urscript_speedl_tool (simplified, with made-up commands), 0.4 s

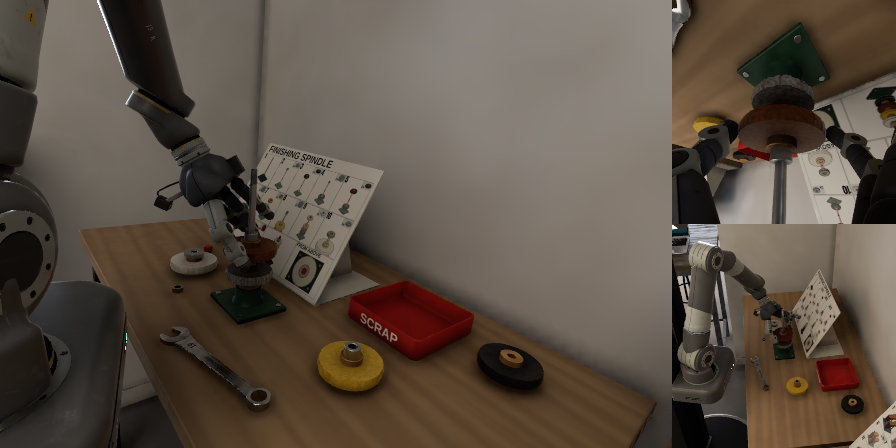R -134 255 672, 55 84 1, -2 0 100, 103, tips 0 -65 176, 30 125 157, 0 61 178, -30 125 157. Camera 374, 3 28 96, 99 -11 0

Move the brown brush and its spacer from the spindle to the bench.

speedl(in_tool([0.000, 0.000, 0.000, 0.00, 0.00, 0.00]), a=5)
rq_move(125)
set_thumb([0.000, 0.008, 0.000])
set_index([0.000, 0.000, 0.000])
set_middle([0.000, -0.014, 0.000])
set_ring([0.000, 0.000, 0.000])
